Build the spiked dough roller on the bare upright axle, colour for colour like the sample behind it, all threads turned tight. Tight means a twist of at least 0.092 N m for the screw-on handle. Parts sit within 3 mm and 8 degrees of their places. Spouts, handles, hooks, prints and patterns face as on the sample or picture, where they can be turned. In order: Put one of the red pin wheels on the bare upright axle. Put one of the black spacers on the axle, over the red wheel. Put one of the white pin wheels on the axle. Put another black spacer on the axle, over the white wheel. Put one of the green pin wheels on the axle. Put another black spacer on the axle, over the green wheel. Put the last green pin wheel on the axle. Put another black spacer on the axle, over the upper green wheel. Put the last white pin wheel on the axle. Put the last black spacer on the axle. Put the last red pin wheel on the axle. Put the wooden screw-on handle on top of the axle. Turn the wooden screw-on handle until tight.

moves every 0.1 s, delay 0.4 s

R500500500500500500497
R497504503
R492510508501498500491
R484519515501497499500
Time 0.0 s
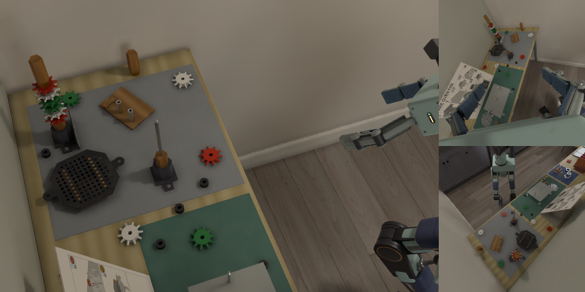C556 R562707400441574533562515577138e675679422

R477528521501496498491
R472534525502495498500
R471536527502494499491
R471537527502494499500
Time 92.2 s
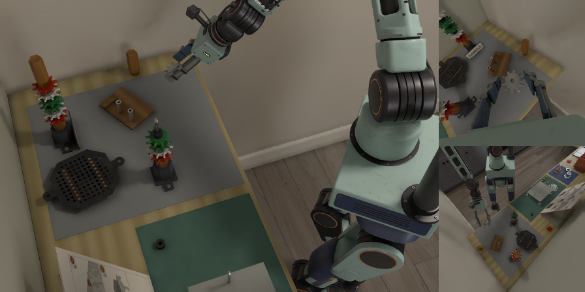C556 R471788506439577517526500597061e575673502

R494470456e496471453
R494471455e498474450
R494473456e500478452
R494477455
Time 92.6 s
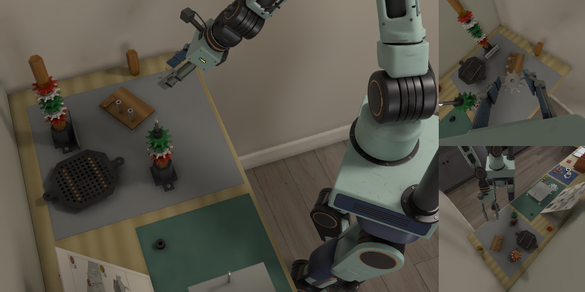C556 R468774488439577516525500597061e573659487

R494487454
R495497458
R496504472
R498508484
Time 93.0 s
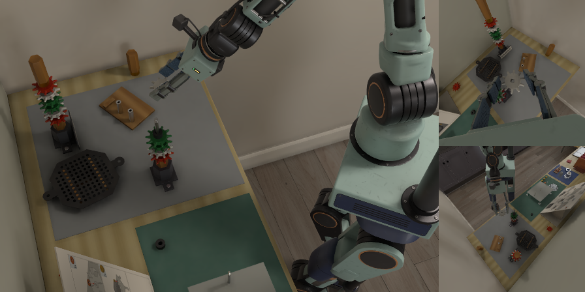C556 R466762469439577517525499597061e572647465

R499508493499499500500
R499504497
R500502499
hold
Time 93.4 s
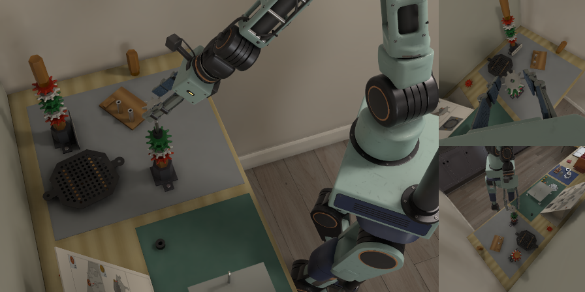C556 R464759451439577517525499597061e569645458

hold
R500500500
hold
hold
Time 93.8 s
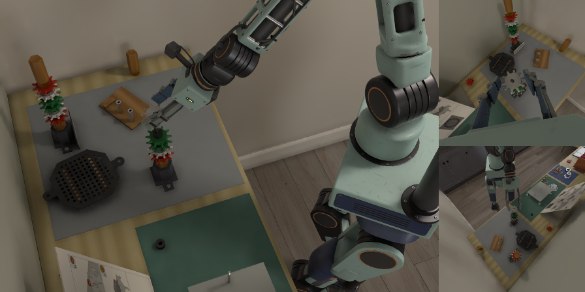C556 R464761449439578516524500597061e567647460

R500503499
R499507499
R499509500
R500510500
R500513500
R500517500
R500521500
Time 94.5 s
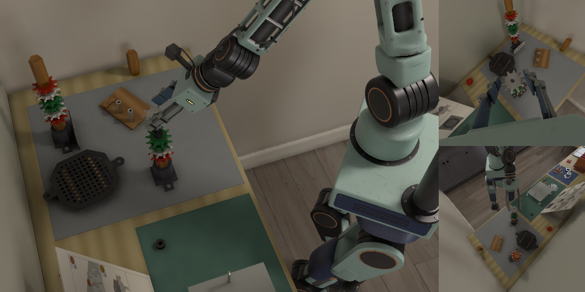C556 R464763449439578515524500597061e565648462

R500523500
R500519500
R500511500500500500515
R501504499
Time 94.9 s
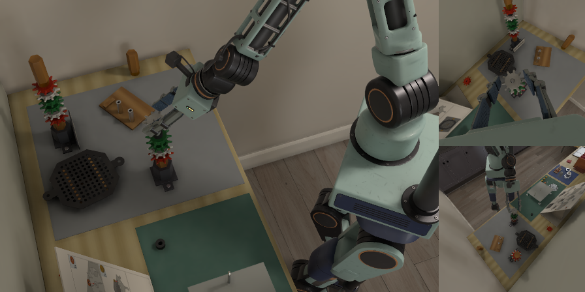C556 R464768449439577516524500597061e560651467

R501502499
hold
hold
hold
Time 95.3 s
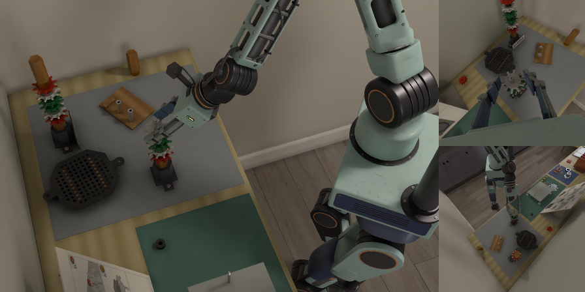C556 R463776449438577516525500597061e554657474

R507495499
R515490497
R525482492e529478478
R529478487500499500493e537473466
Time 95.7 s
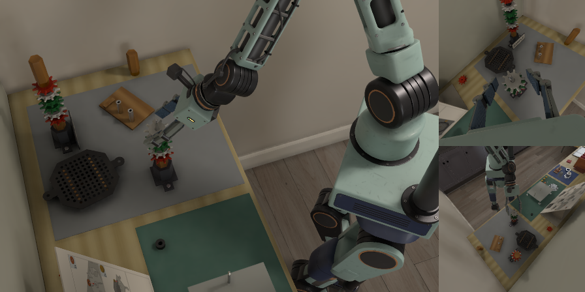C556 R464776449439577516524500597077e553657474

R523482475500496499500e529477463
R511491463500493499486e509489475
R498508458500492499500
R492523458500491499493
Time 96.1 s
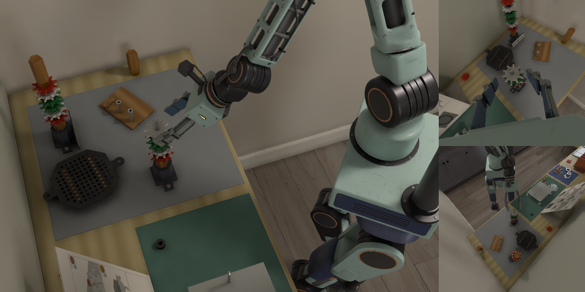C556 R471771447438577515524500597077e560652469

R491534463499490498500
R492539465499490499491
R493541468500491499500
R493541471500491499492
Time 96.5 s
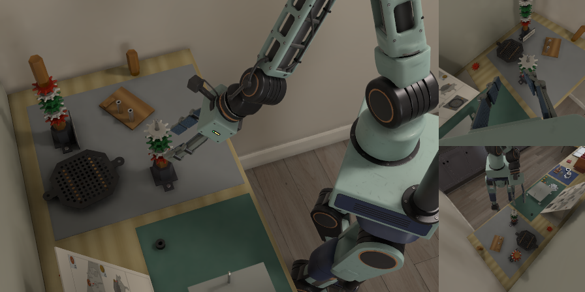C556 R475770431438578510514499599061e564647460

R493542471500490499500
R493541472499491499500e459546502
R494539473499494500500e463545497
R495535476e467540491
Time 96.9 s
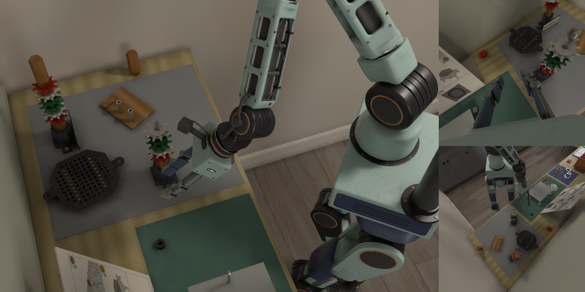C556 R471787416439579501501499600046e539663469

R496525483e477528490
R498515490e488517494
R499507495e494510497
R499503498
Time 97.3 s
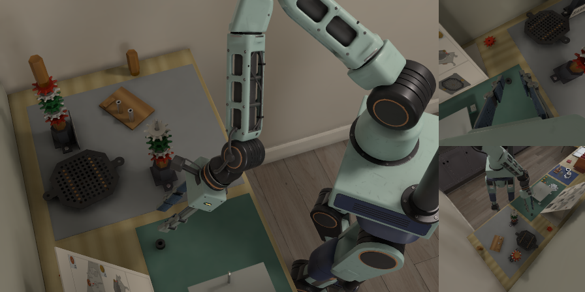C556 R468804404440580494490500599041e520683469

R499501499
hold
hold
R500501500
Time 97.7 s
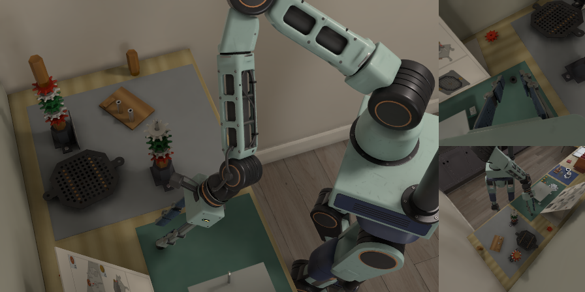C556 R467810400439579494490500599041e513692466

hold
R500500500
hold
hold
hold
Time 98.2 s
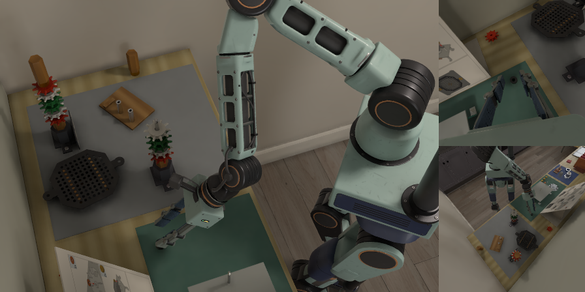C556 R467811400440579493490501599041e513692466

R501500500
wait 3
R498508499
R496516498
R495521498
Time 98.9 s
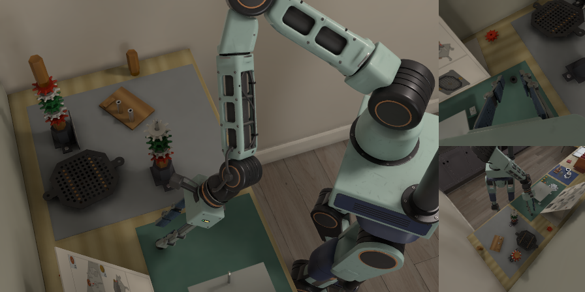C556 R467811400440579493490501599041e513692466

R494521499
R496517499
R497511499
hold
hold
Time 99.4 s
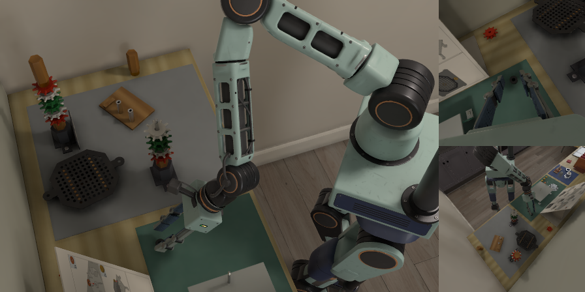C556 R465816399440579494490501599041e510698465

R500500500500500500474
R500500500
hold
hold
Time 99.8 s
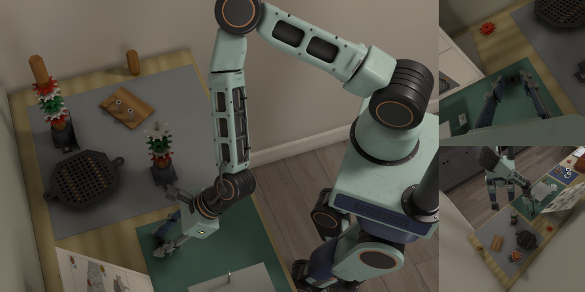C556 R464821399440579493490501599041e508703464

hold
hold
hold
hold
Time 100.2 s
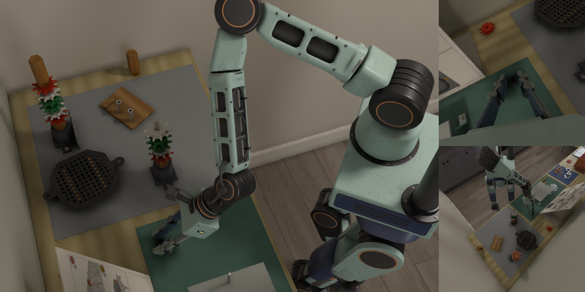C556 R464821399440579494490501600023e508702464

R500491500
R500481501e508483503
R501469504500501500500e514472505
R500459509500503500500e520461505
R500455516500504500500e527455506
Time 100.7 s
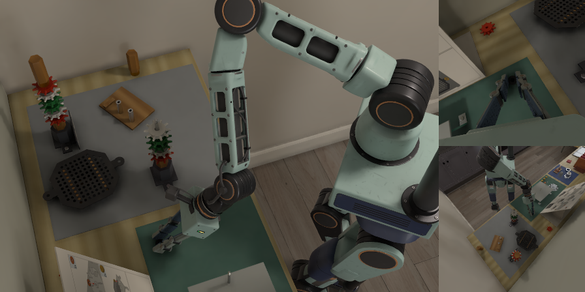C556 R464821399440579493490501599021e508702464

R500454522500505500500e534453508
R499455527500506500500e539454508
R499455529500505500500e543455505
R500457531500505500500e547457502
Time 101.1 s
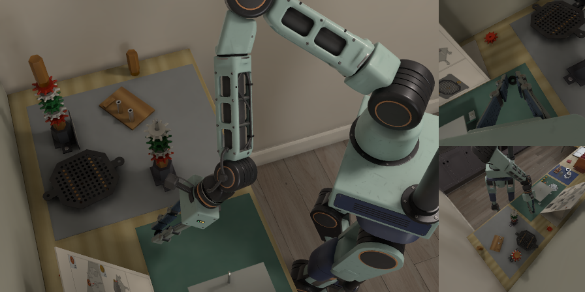C556 R464809401439579495492501600021e514691466

R499459533500505500500e548460497
R499461534500505500500e549464492
R499461535501506500500e550467486
R499463536501506500500e548471481
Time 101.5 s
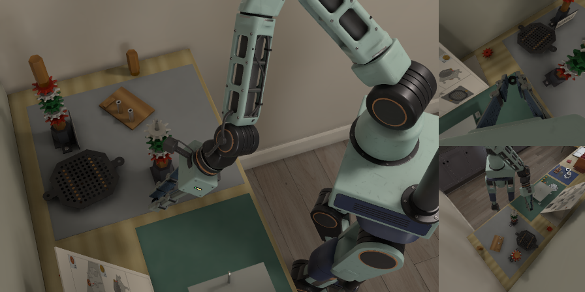C556 R464789412439579499499501600021e530670469

R499465538500505500500e545475478
R499472541500504500500e537482483
R499481539500503500500e525491492
R499493530e512497500
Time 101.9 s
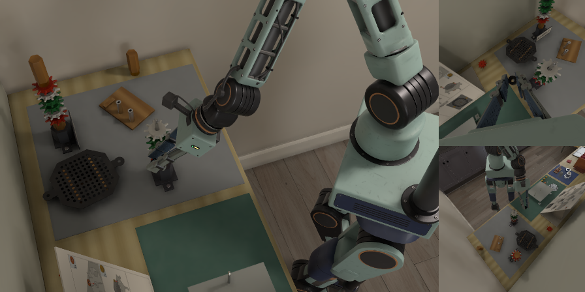C556 R464772427439579504507500600021e553654466

R499501518e503501504
R500503509e499501504
R500502505501501500500e499501503
R500501503e499501501
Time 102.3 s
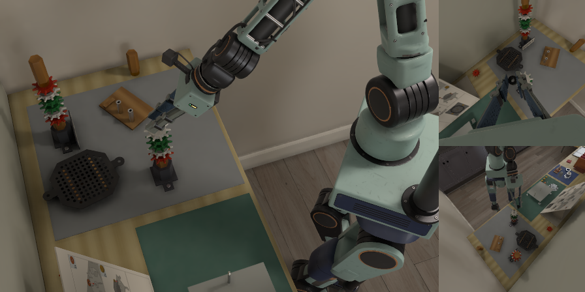C556 R464760443440580507513501599021e569646459

R500501501
hold
hold
R500503500
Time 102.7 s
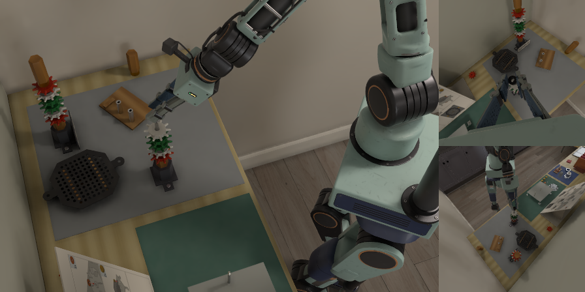C556 R464760449440580508514500599021e569646461

R500507500
R500508500
R500509499
R500510500
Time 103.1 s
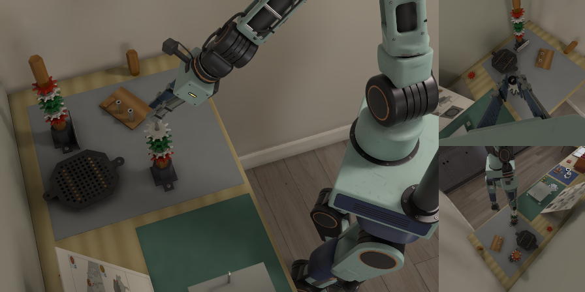C556 R464761449440580509514500599021e569646461

R500513500
R500516500
R500518500
R500515500
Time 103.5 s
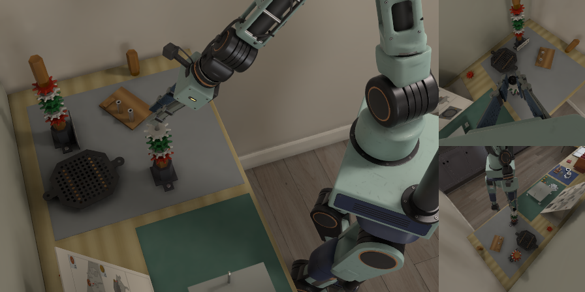C556 R464764449440580509514500599021e567648463

R500509500500500500515
R500504500
hold
hold
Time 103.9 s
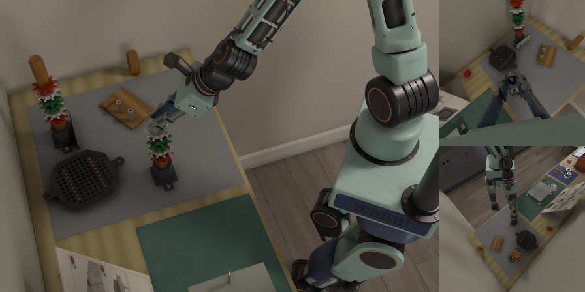C556 R464771449440580509514500599021e561652470

hold
hold
R502490499
R503479499
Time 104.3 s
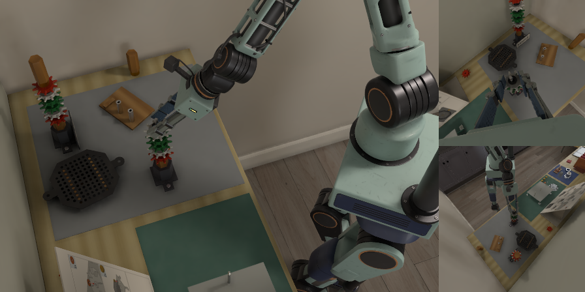C556 R464773449440580509514500599036e559654472

R502467496500499500500e526477462
R497460490500497500507e528482471
R485470477500494501500e508497498
R473489465500490501513
R465505459499487501500
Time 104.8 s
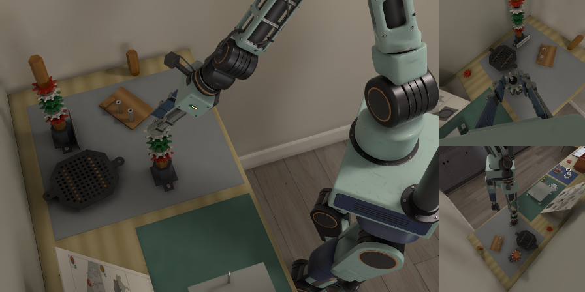C556 R465768449440580509514500599036e563650467

R465515460499487501506
R467522461500487502500
R469527463500488502507e453530512
R470531464499487502500
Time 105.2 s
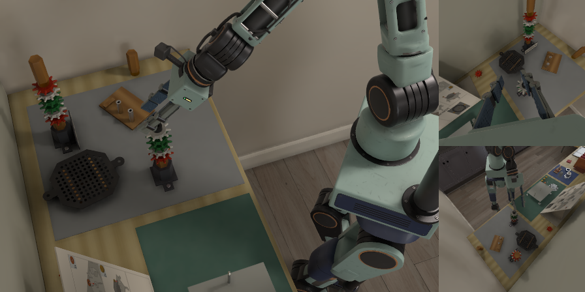C556 R459757439439579503505500600049e566648463

R471534467499487502506
R473536467499487502500
R474538467499487502506
R475538469500488502500e463542499
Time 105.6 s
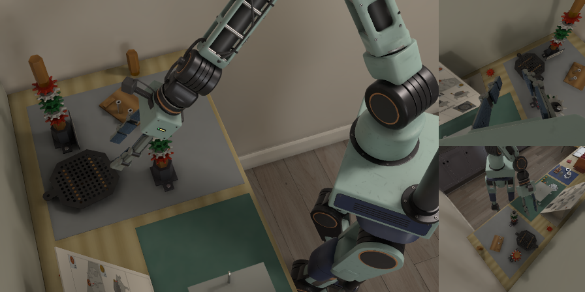C556 R444765422438578491486500599061e545659470

R476539469500488502503
R477540469499491502500
R478541469499494501500
R481539472
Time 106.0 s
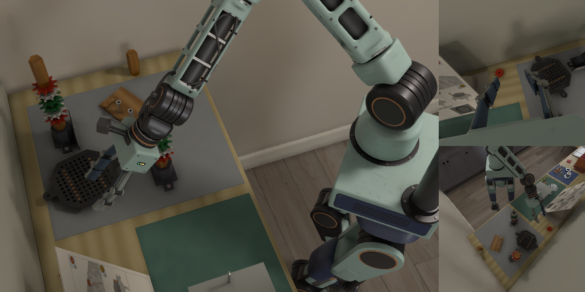C556 R432780408440577478467501594073e527676471

R484538473500499501500
R488530481e484535490
R493519488
R497509494
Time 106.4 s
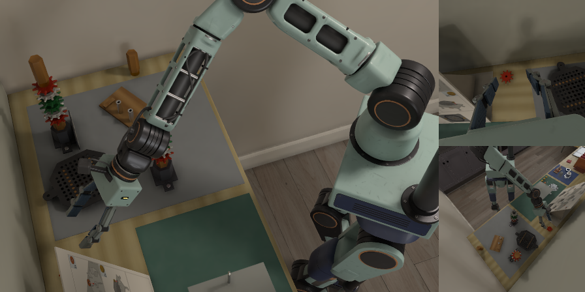C556 R421797394442576469454501589076e512693466

R499505497
R499502499
hold
hold
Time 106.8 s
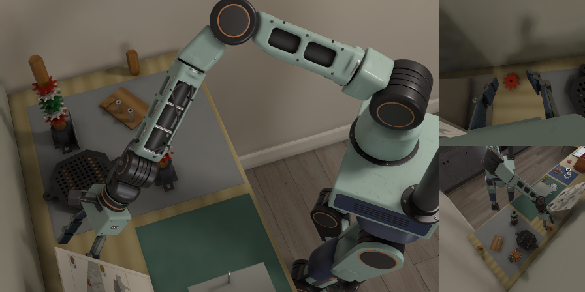C556 R416810386442575469454501589076e505707460

R500508497
R499517494
R497522493
R497522495
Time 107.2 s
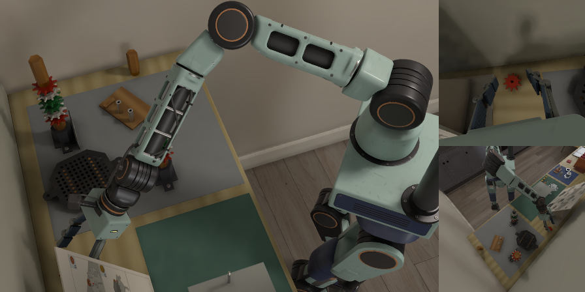C556 R415811385442575469454501589076e504708460

R497518497
R498511498
R499504499
hold
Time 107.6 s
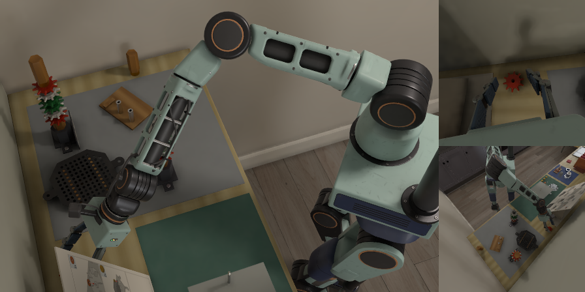C556 R415818382442575469454501589076e503714458

hold
R500500500500500500481
hold
hold
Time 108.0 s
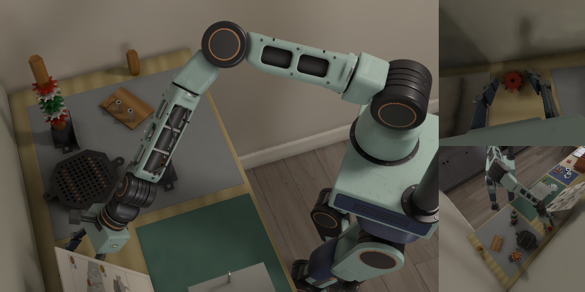C556 R414822382442575469454501589076e502719457

hold
hold
hold
R500500500500500500494
hold
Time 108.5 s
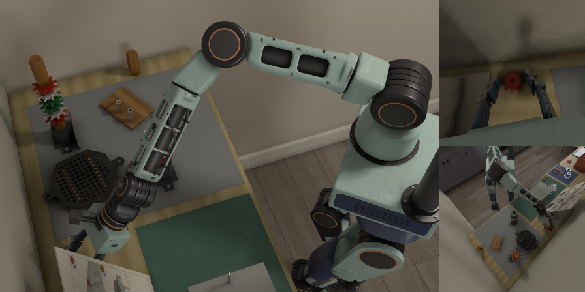C556 R414822382442575469454501589062e502719457

hold
hold
hold
R499491502
R498480505e504483504
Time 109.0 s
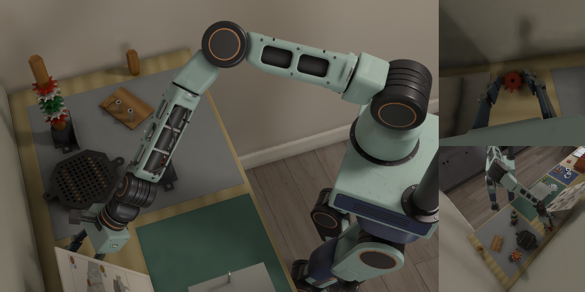C556 R414822382442575469454501589061e502719457

R500468511500502500500e507473507
R504460517500505500500e511467512
R512458523500509499500e515465517
R519458528500512500500
R523461530500512500500
R524462531500512500500
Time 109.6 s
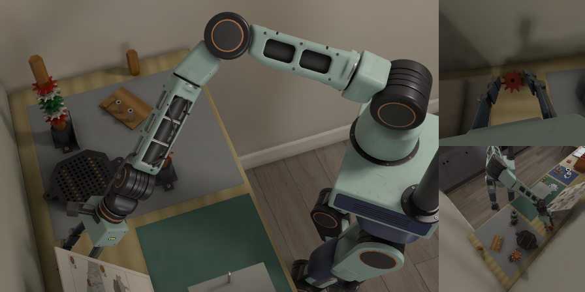C556 R414814384441575470455501589061e503712459

R525464532500512499500
R526466533500512499500e528464513
R526468534501513499500e530466512
R526469535501513499500
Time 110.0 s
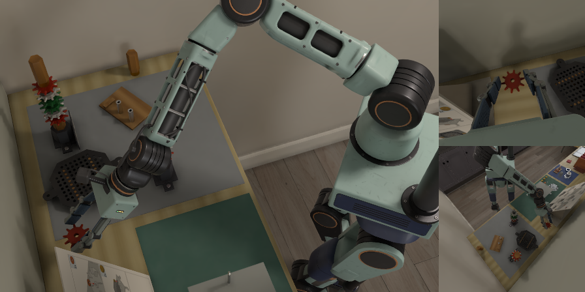C556 R421796395437575479469501595061e512696467

R528469535500512500500
R528469536500512500500e539466505
R528470537500513499500e540467502
R529472536500513499500e542468497
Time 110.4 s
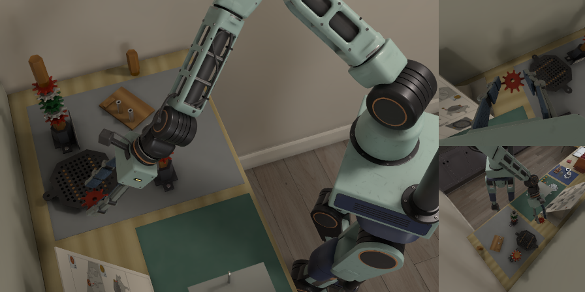C556 R433781410434575491487501599061e524681473

R530473538500513500500e546468493
R530476538500512500500e546472491
R529485538501510499500e543477492
R527495535501507499500e535485495
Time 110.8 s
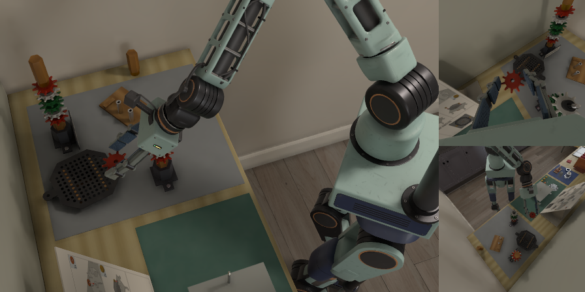C556 R445768425434575503505501600061e541666476

R519503526
R510507514500501500500
R504508506
R502505503
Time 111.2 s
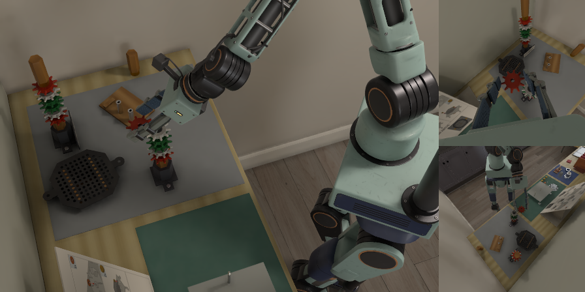C556 R458758441436575514522500598061e560654472

hold
R501501501
R500501500
hold
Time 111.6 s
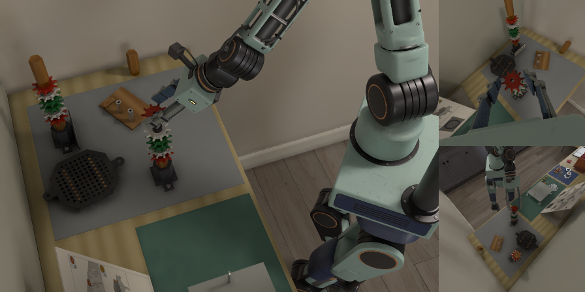C556 R464760449436575516525500597061e566652473

hold
hold
R500503500
R499506499
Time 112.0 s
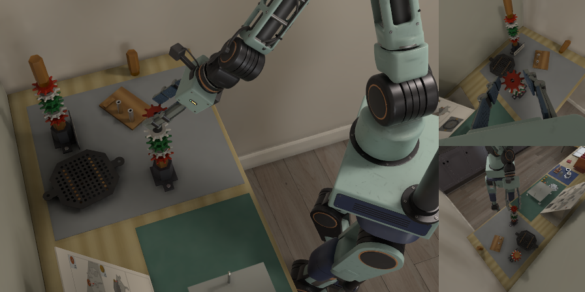C556 R464761449436575516525500597061e566652474

R499509499
R500510500
R500512501
R500514500
R500513500
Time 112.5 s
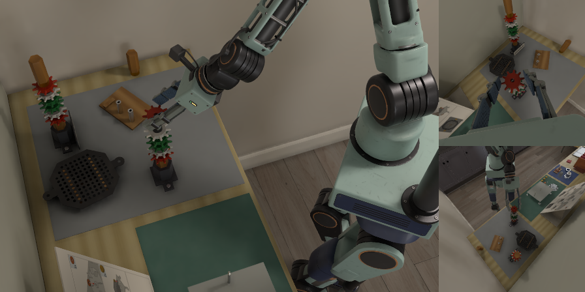C556 R464762449436575516525500597061e565653475

R500509499500500500515
hold
R500501500
hold
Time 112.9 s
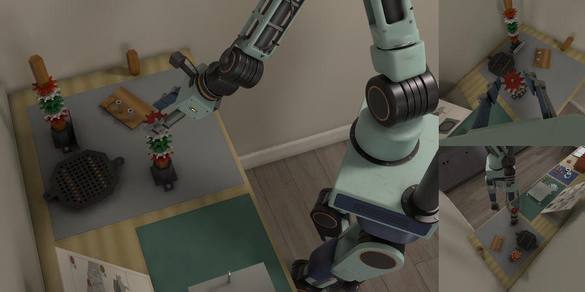C556 R464768449436575517525500597061e560657478

hold
hold
R502492500
R503482500
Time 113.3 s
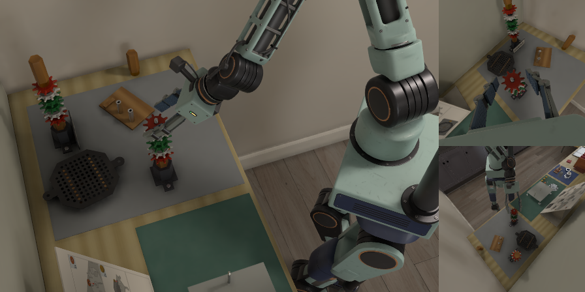C556 R464770449436575517525500597077e558659480

R504470506500501500500e529478479
R502464514500504500493e535477475
R496474530500507500500e523487485
R490490543500510500489e505500502
R487504550500512500500e492509516
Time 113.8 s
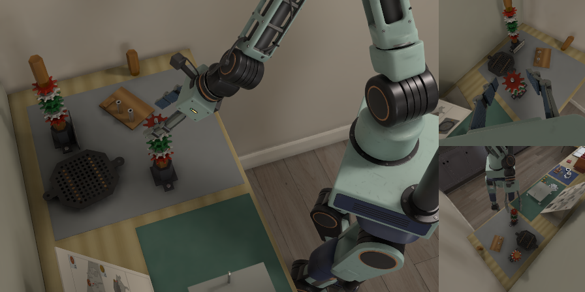C556 R465766449436575517525500597077e562656477

R487512550500513500495e485515522
R488518547500513501500e481519524
R488522546501513501495e479522525
R489526545501512500500
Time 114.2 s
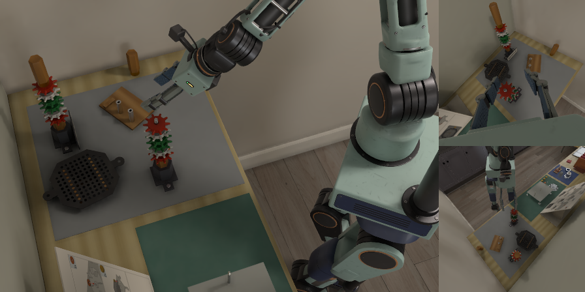C556 R463756461438575522534500594064e571650471

R490529542500512500494
R490531540500513501500
R490533540501513501495
R490533539501512500500e476533520
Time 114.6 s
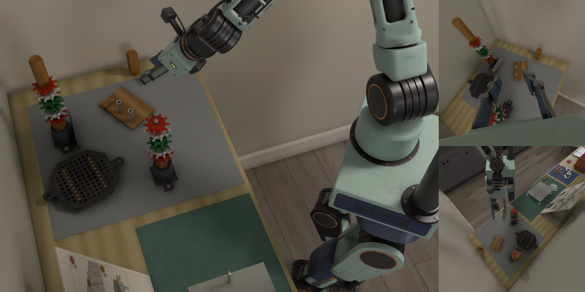C556 R458763482443575534551500586054e564658482

R489533539501512500496
R488533539500511500500
R487531537500508501500
R487530536
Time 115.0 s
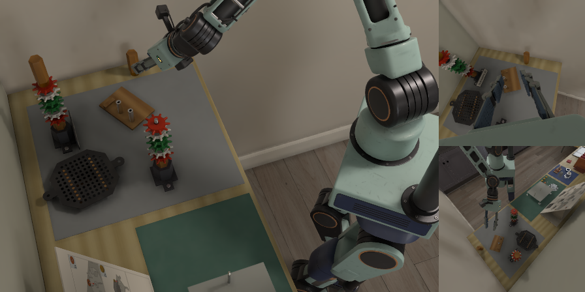C556 R453776500450575544566501575044e554669491

R488527532e491529513
R490519522501500500500e495522510
R494511513
R496504505
